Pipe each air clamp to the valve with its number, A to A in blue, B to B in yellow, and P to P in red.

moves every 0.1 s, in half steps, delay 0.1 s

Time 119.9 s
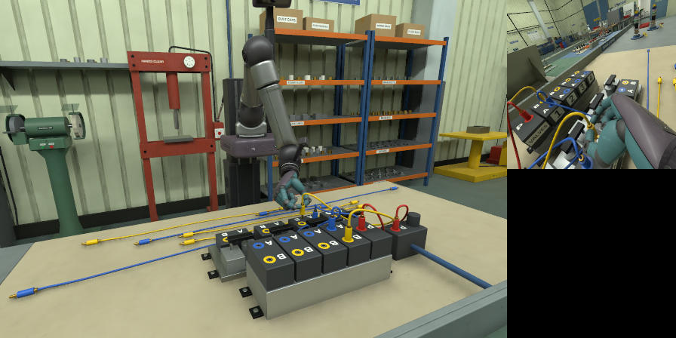C514 R531573422547560436419501441003t517533607i519556609m507545563r490544555l478542551e503461483

R497516504487490504500
R497520504487492504500
R499516504
R500512502
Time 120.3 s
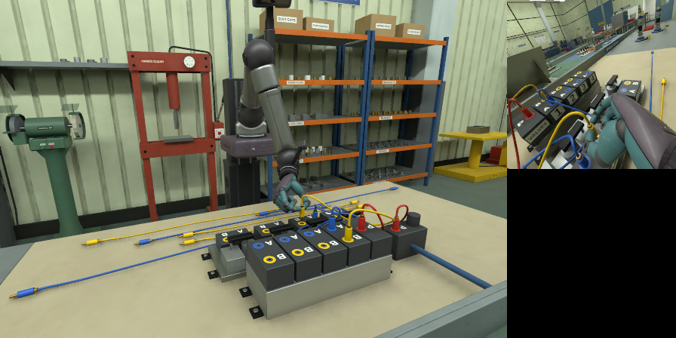C514 R531575422549558434421496438003t517533607i519556609m507545563r490544555l478542551e503466480

R500510502t500514491i504482487r500499500
R498508502
hold
hold
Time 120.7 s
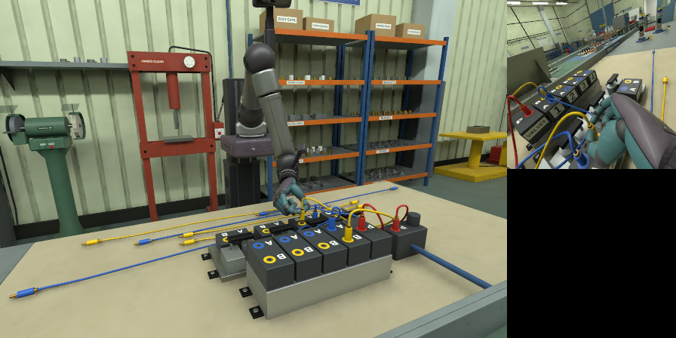C514 R531577422549557434421496438003t517533607i519556609m507545563r490543556l478542551e504467479

hold
hold
R500504502t501518489i505480484
R500506502t501521487i505477482
R502510502t502524484i506475478
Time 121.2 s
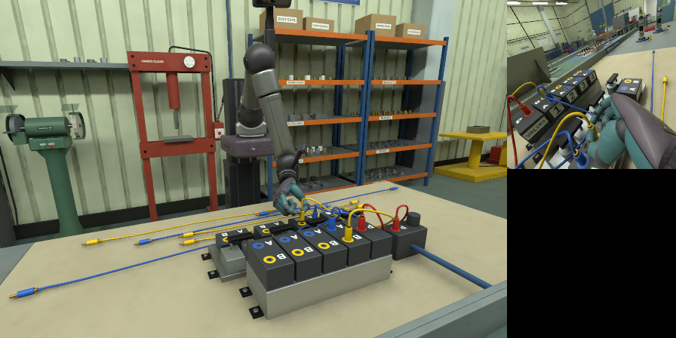C514 R531577422549557434421496438003t517533607i519556609m507545563r490543556l478542551e504467479

R501510504t503526481i507473475
R499512504t503529478i507471472
R499514504t503530477i507470471
R499516504
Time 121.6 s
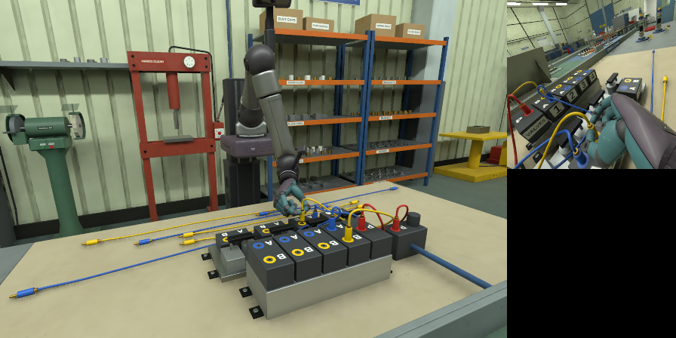C514 R531578422549557434421495438002t517534607i519557609m507545563r490543556l478542551e504468478

R500514502t504529478i507470470
hold
R498512502
hold
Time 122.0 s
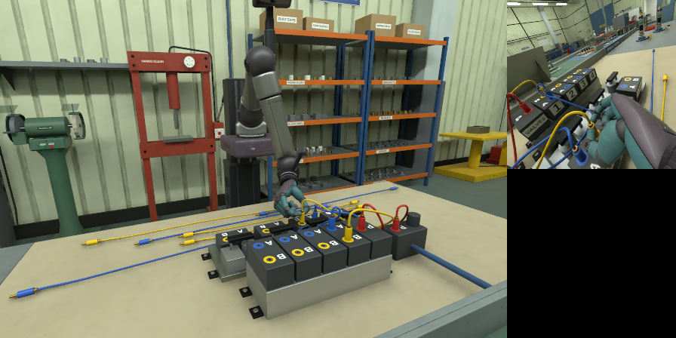C514 R532579423549557434421495438002t516535606i519558608m507545563r490543556l478542551e504469478

Rt503527480
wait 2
R496506501t501515491i503481488
R496502501t501500500i500499500
Rt500498500i500502500
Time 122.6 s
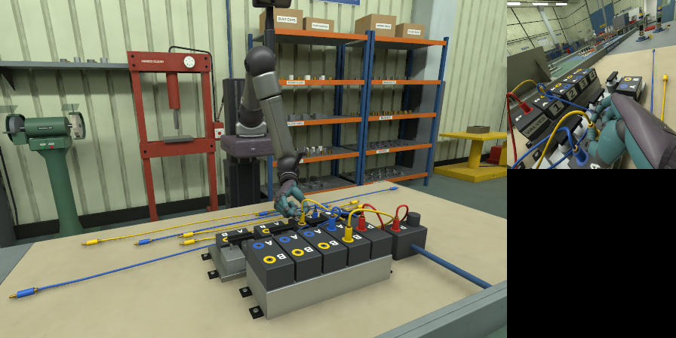C514 R531579423549557434421496438002t517535606i519558608m507545563r490543556l478542551e504469478

R498498500t500496500i500505500
R498494500t500495500i500505500
R500486500498498502500t500497500
R500480500493498509500i499501500m500499504r500499504l500498503
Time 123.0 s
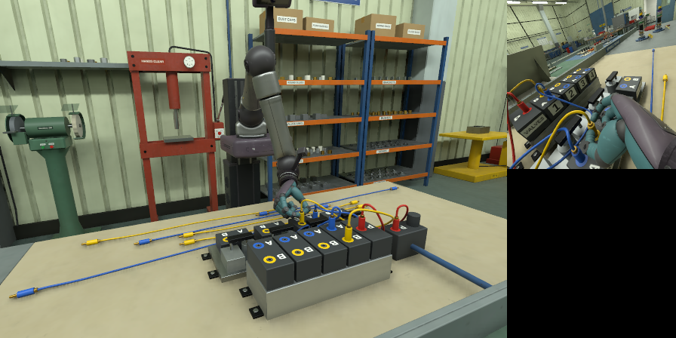C514 R531579422549557434421496438009t517530606i519563608m507545563r490543556l478542551e504468478

R500478500487500516500m500499506l500499503
R500482500487500516500m500500506r500498507l501498506
Rm500500506l501500504
Rm500500506r500500503l500500503
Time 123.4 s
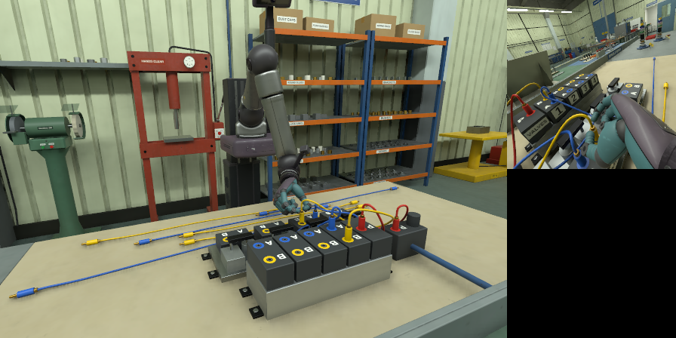C514 R531576422545557431423486438009t517530606i518563608m507544569r490541561l478540555e507468479

Rr500500502l500500502
Rr500500502
hold
Rt500505500i500495500r500499502l501499502
R498500502
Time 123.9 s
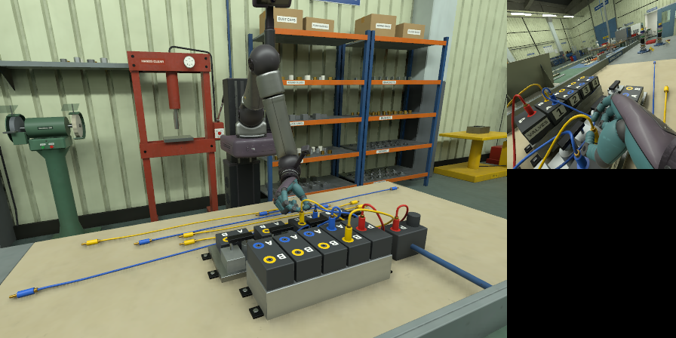C514 R531575422544557431423485438009t517530606i518563608m507544574r490541565l478540558e508468479

Ri500495500
hold
R498502502t500501500
R498506502t500498500
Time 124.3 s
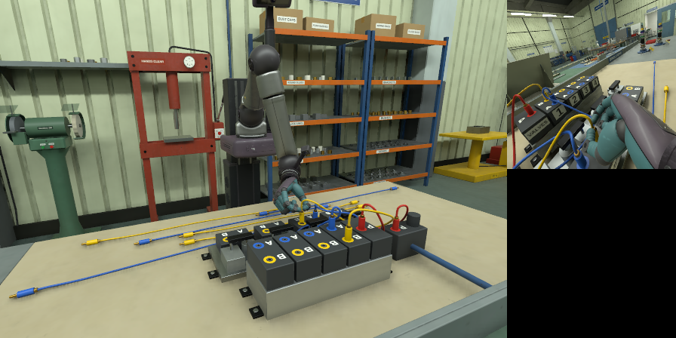C514 R531576422544557431423485438001t517535606i518558608m507544574r490540566l479539560e508468479

R498510502t501503498i501494497m499500499r500500499l500500499
R500516502t502510494i503488493m500500497r500500497l500500497
R499522504t502515491i504484489l501500497
R499526504t500511495i501488493m500500497r500500497
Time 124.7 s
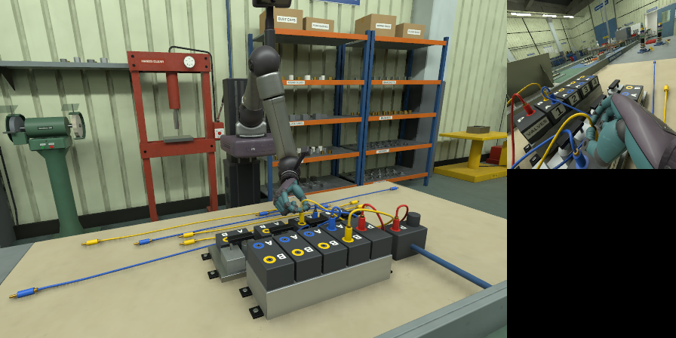C514 R531577422544557430423485438000t520537604i523554606m506544572r490540564l479539558e508470478

R499530504t499508497i498491496m500500497r500500497l501501497
R501536504i501491497m500500497r500500497
R501540506t498506499m500500497r500500497l500500498
Ri500492498m500500497r500500497l500500498
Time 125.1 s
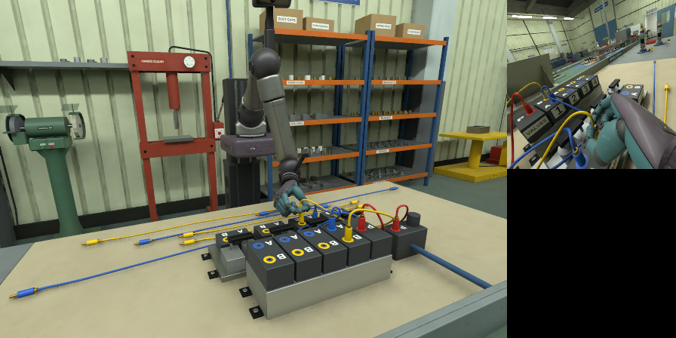C514 R531578422544556430423484439000t522538602i521554605m507544568r490540561l479540555e508472477

hold
Rt497507499i500490497m500500497r500501498l500501498
Rt498509497i502488496m500500497
R501536508t498510496r499501498
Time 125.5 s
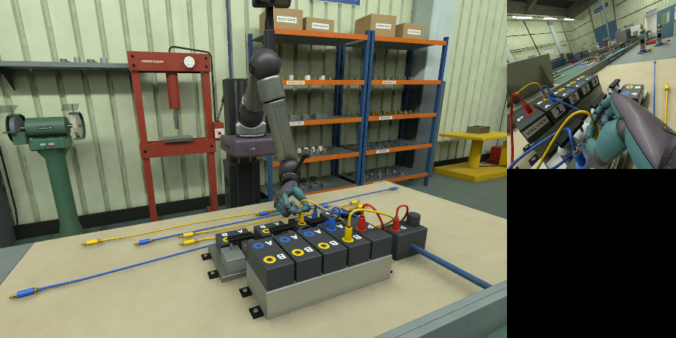C514 R531578421544556429423483439000t522538603i519555604m507544565r491540558l479540552e509472477

Rm500501498r499501499l500501499
R501536506
R503536505r500502499
R504538503
R504538501
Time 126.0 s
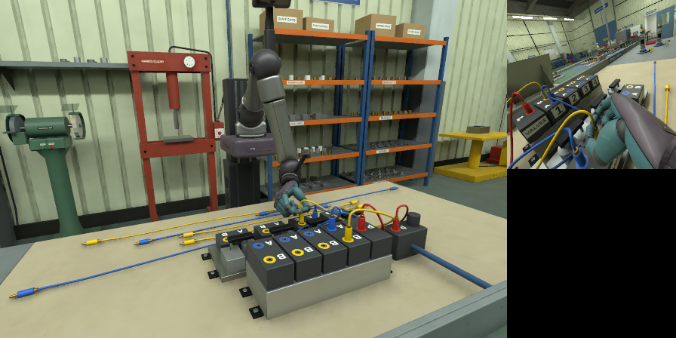C514 R532578421544556430423484439000t522538603i519555604m507545562r490542556l478541551e509472477

hold
hold
hold
R499516508t498508497i502490498m500500501
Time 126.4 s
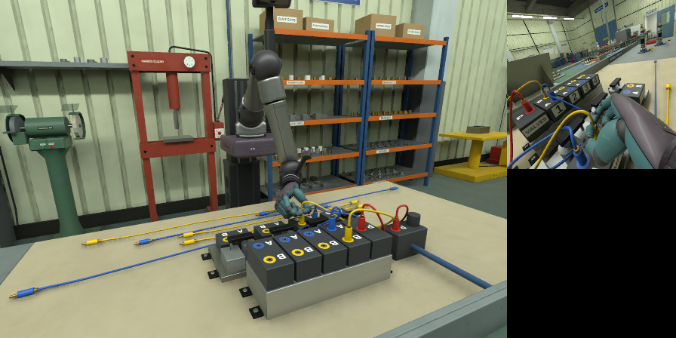C514 R532579421544556430423484439000t522538603i519554604m507545562r490543556l478541551e509473477

R496504510t497502501i500498501m500499505r500498502l501499503
R494498509t496494504i499507503m500499506r500498507l501498507
R494492509t496492503i498510503m500499506r500498508
R495490505t496491502i498510503m500500504
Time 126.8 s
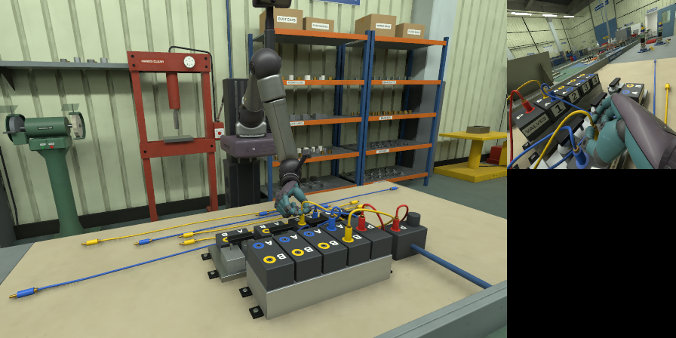C514 R532578422544558431423485438003t519533606i518560606m507544568r490540562l479539557e508471478

R495484505i499507502r500501503l500500502
R492468511t500498500i500502500m500500505r500500502l500500502
R485452520500500500500t501501500i500499500l500500501
R474438538503498507500
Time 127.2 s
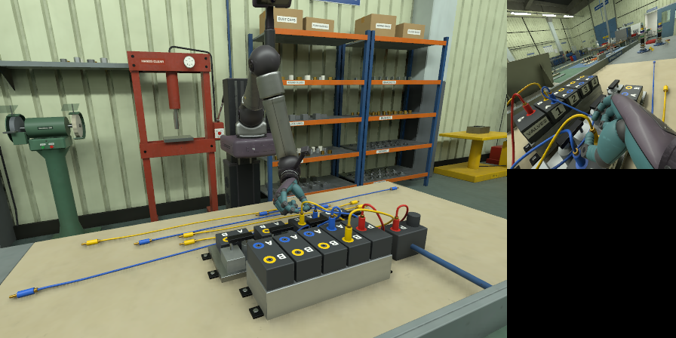C514 R530574423544557431423485438011t517528607i518566608m507543573r490540566l479539560e507467480

R466434551504494513500i500499500
R465448555508488524500
R470468552511482532500
R475484543514480539500
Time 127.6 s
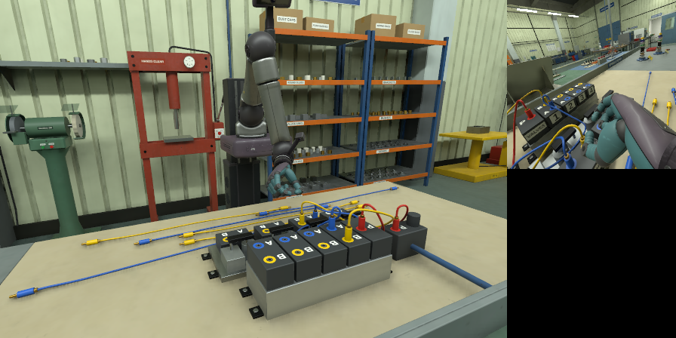C514 R524565433540567437430478432010t518529607i517565608m507543574r490540566l479539560e505455488

R478494537516478541500
R481498533516478541500
R481502533516478541500
R481504533516480541500
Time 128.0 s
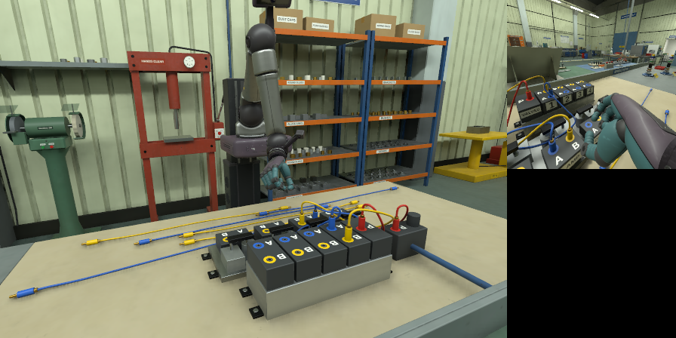C514 R521565438531579447443470423010t518529607i517565608m507543574r490540566l479539560e506448495

R483504534514480541500
R481506533514480541500
R483508532516478541500
R481510531516478541500
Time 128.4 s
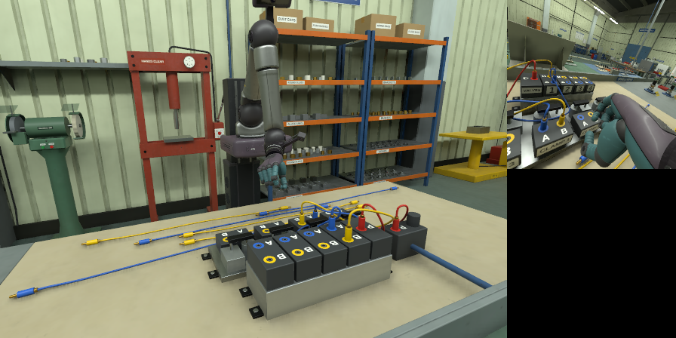C514 R518567444517589457461466414010t518529607i517565608m507543574r490540566l479539560e509445499

R483510532516478541500
R483510532516478541500
R483510530516480541500e518492517
R483512530516480541500
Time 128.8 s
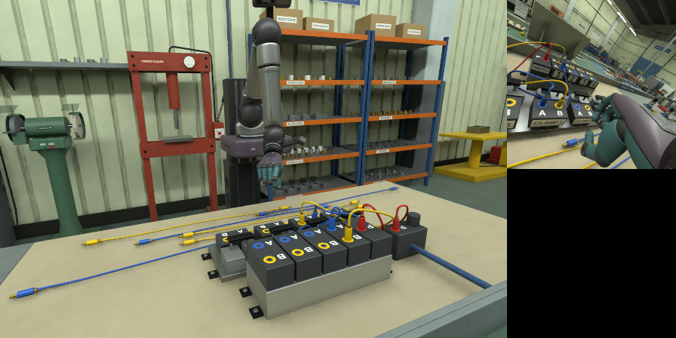C514 R515569449500594467481467408010t518529607i517565608m507543574r490540566l479539560e512443503

R483512530514480541500
R485514532514478541500
R485514532516478541500
R485516530516478541500
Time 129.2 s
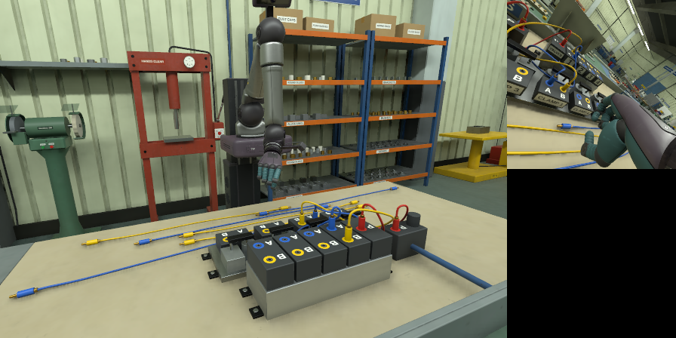C514 R511571454481594473500473404010t518529607i517565608m507543574r490540566l479539560e516442505

R483516530516480541500
R485518530516480541500
R485520530516478541500
R485522528514478541500
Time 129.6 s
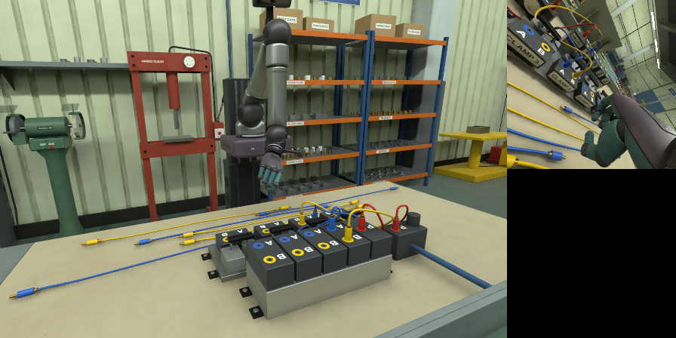C514 R508574459462590479517484403010t518529607i517565608m507543574r490540566l479539560e522443506

R483526530514478541500
R483540532513482536500
R483554532513484532500
R488562524509490522500
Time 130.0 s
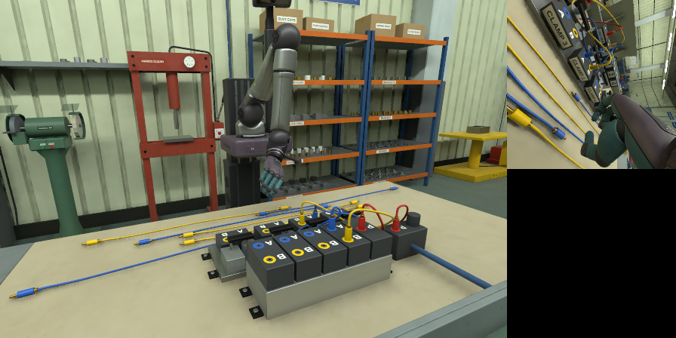C514 R505581465444580480531498405010t518529607i517565608m507543574r490540566l479539560e531450504

R492558515
R495540507
hold
hold
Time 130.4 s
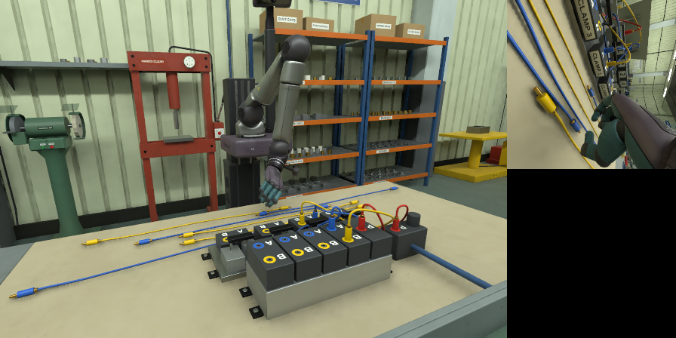C514 R504587466441579480532500405010t518529607i517565608m507543574r490540566l479539560e536458498

hold
hold
R500514502500498498500
R502528502500496498500
R501542504500496498500
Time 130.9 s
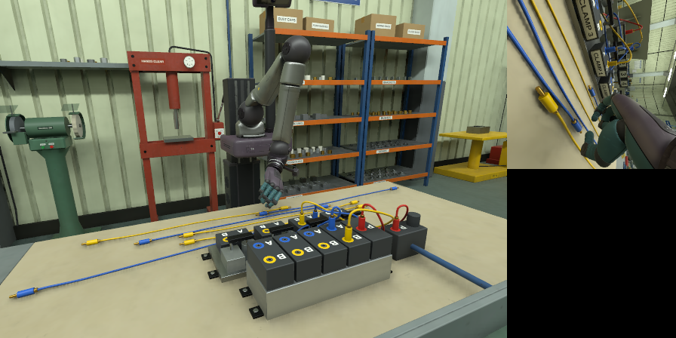C514 R504589466442579480533500406010t518529607i517565608m507543574r490540566l479539560e537460497

R501544504
R500538502500498498500
R500528502
R498516502
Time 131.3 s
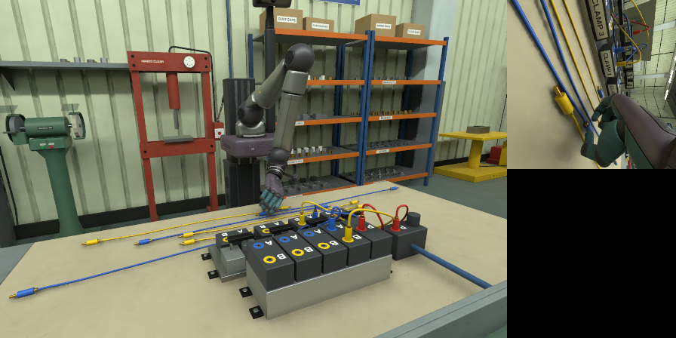C514 R505596466443579479534500406010t518529607i518565608m507543574r490540566l479539560e539467492

hold
Rt501500500
hold
hold
Rt501504501i501495500
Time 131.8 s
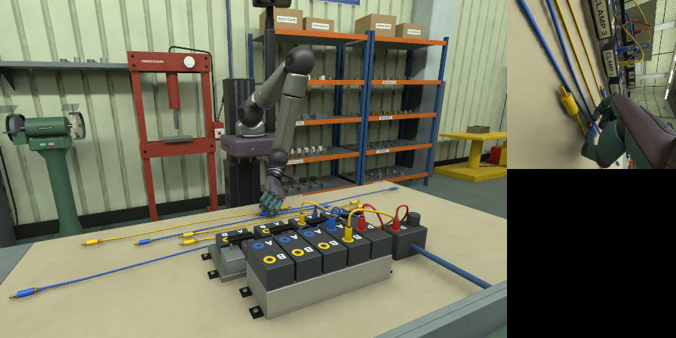C514 R505596466443580479534500406010t517530606i517565608m507544574r490540566l479539560e539468492

Rt501504501
hold
Rt501503500i500501500
Ri500501500
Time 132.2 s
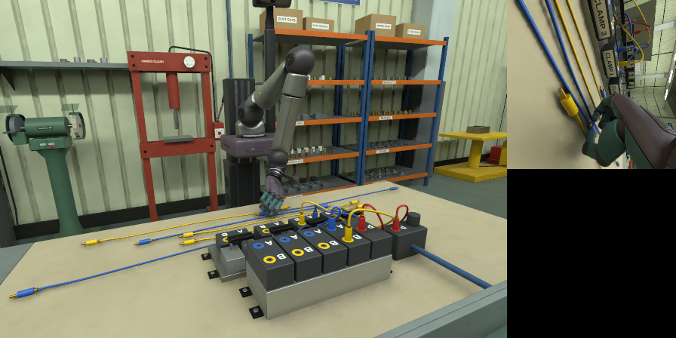C514 R505596466443580479534499406006t516532606i518563608m507544574r490540566l479539560e539468492

Rt501499500i500499500
Rt502505497i502491497m500500499r500500499l500500499
Rt501501500i500496500m499500500r499500500l501500500
Rt501503501i500501501r500500501l500500501
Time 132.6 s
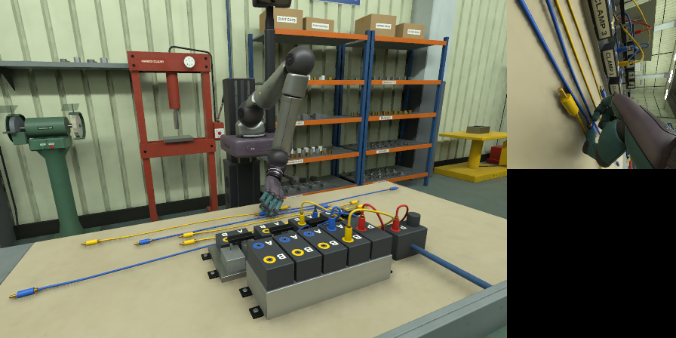C514 R505596466443580479534499406002t517535605i518561606m506543574r490540565l479539559e539468492

Rt501500500i500498500r500500501l500500501
Rt503513493i503487493m500500498r500501498l500500498
Rt504523485i505477485m501500497r500500497
Rt505527480i506473480m501500497r500500497
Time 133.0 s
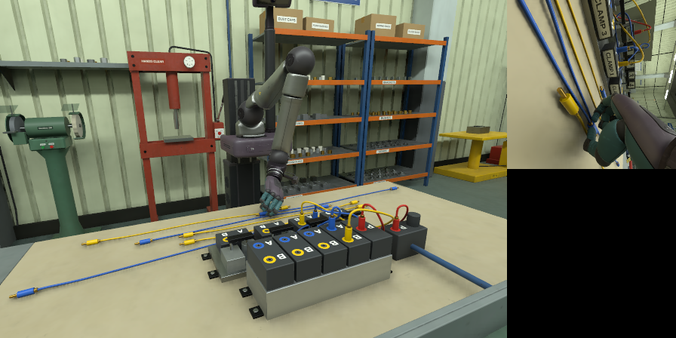C514 R505596466443580479534499406001t517537604i519561606m506544573r490540565l479539559e539468492

Rm500500497r500500497l501501497
Rt505528479m500500497r500500497
Ri506472480m500500497r500500497
Rt506528478m500500497r500500497l500500498
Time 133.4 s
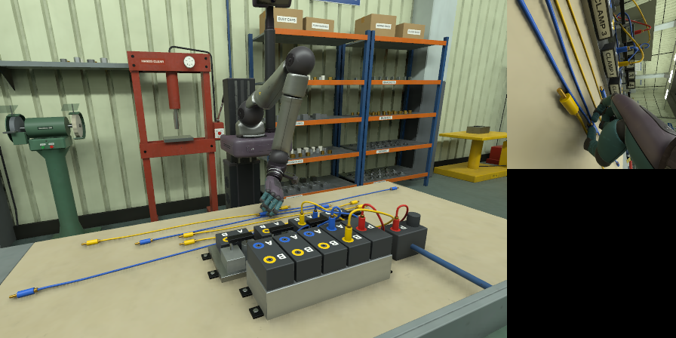C514 R505596466443580479534499406000t517537605i518561606m506544569r490540561l479540555e539468492

hold
R498502502t506528477i507471479m500500497r500501497l500500498
R498498502
R498490502m500500497r500501498l500501498
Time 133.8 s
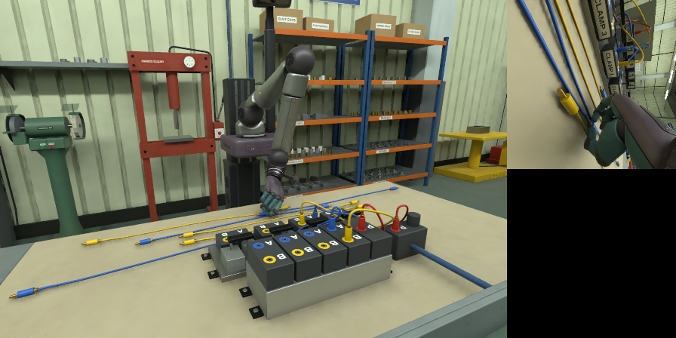C514 R505596466443580479534500406000t517538606i518561607m506544565r490541558l479540553e539467492

R498478502
R498462502t505528475i507470477m500501498r500501499
R498444502499502496500
R498434498498506488500e452424537
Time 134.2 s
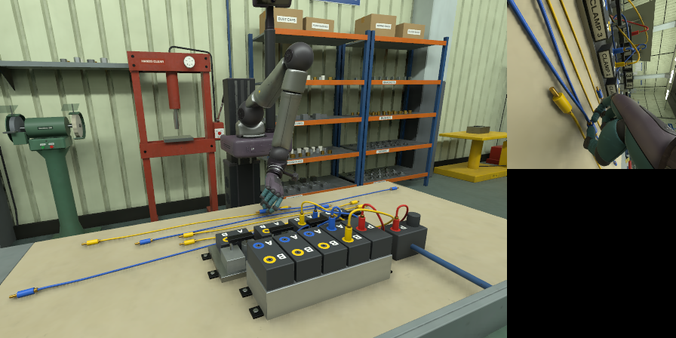C514 R505591467444580479534500406000t518538606i518562607m506544563r490542557l478541552e537462495

R497430493496514477500t505528475r499501499l500501499
R498434490493518469500
R498436486492520462500
R501440482492520460500
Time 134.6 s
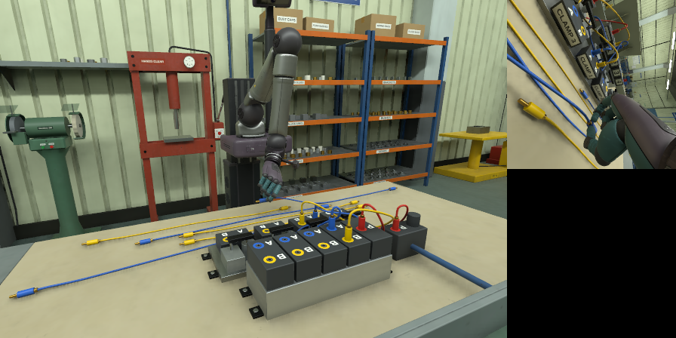C514 R506580465455587481525492404000t518538606i518562607m506545563r490543556l478542551e526448502

R501442480492522460500
R501442478493520465500
R502444476494516473500
R503454480495510481500
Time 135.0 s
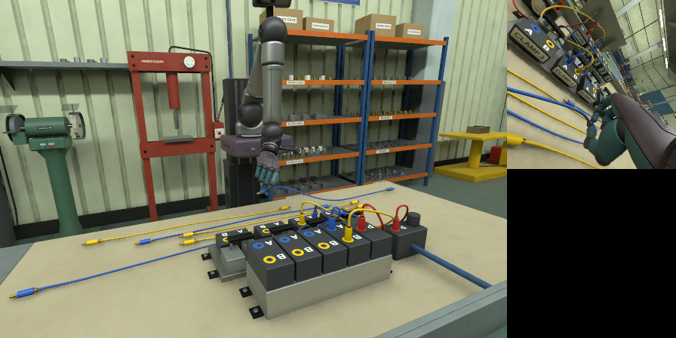C514 R507571461472594481512484402000t518538606i518562607m506545563r490543556l478542551e515439510

R502470488
hold
hold
hold
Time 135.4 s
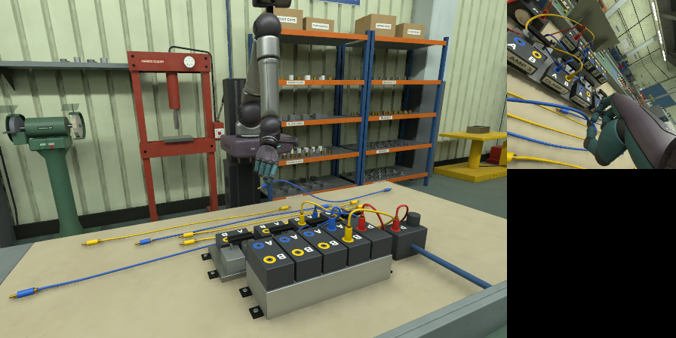C514 R507567459475595481509482402000t518538606i518562607m506545563r490543556l478542551e512436513

hold
hold
hold
R498502502
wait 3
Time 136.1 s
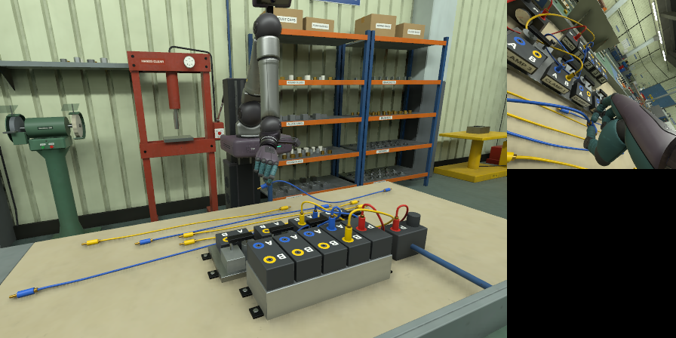C514 R507568460475595481509482402000t518538606i518562607m506545563r490543556l478542551e512436513

hold
R511488481501502496500
R522478461499504492500
R537464435497508481500
R545458422495514469500
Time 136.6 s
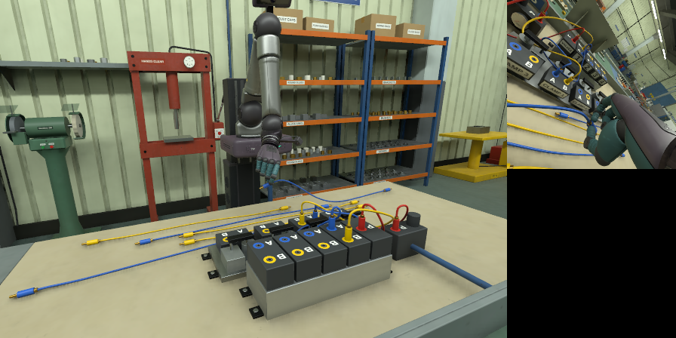C514 R511565454479596481506482402000t518538606i518562607m506545563r490543556l478542551e512435515

R548454412494518461500
R550452411493520456500
R550452411493520456500
R552452411493522456500
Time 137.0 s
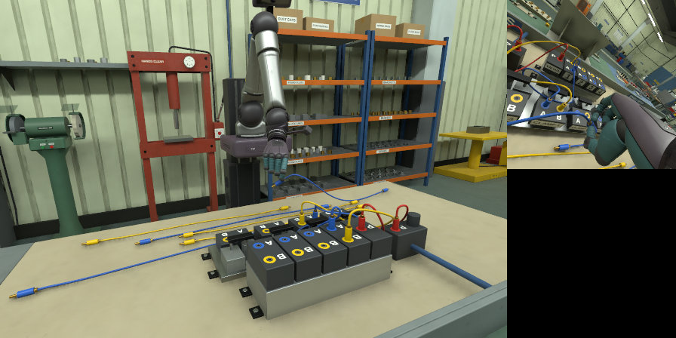C514 R520557439499598478491478403000t518538606i518562607m506545563r490543556l478542551e509434515

R552452411493522454500
R552452411491522454500
R550452411491520454500
R550452411491520456500
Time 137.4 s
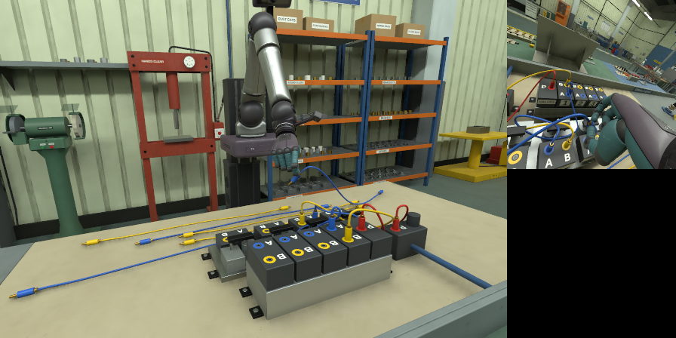C514 R530550424521594473473479406000t518538606i518562607m506545563r490543556l478542551e507436512

R550454411493520456500
R549456408493520454500
R539460403493522454500
R526468399491522454500
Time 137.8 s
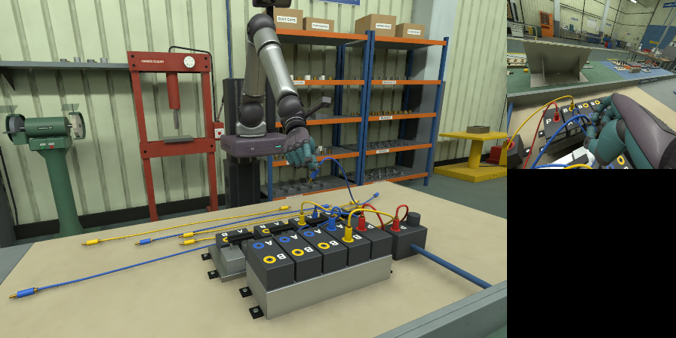C514 R539542408541585466457485411000t518538606i518562607m506545563r490543556l478542551e506439506

R500486399491522456500
R473508403491520456500
R444532416493520454500e388572416
R430552430493520456500e371586419
